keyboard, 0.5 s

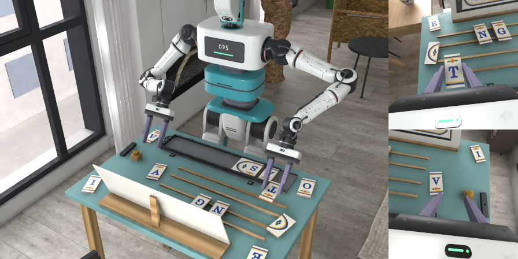R -232 1082 1653, -30 83 -48, -84 1 54, 70. L 258 1098 1328, -34 78 -52, -84 0 55, 54. Base. Camera 1168, -2 52 85, 100 4 0

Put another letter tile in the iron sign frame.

L> d59 f8 w89 x9
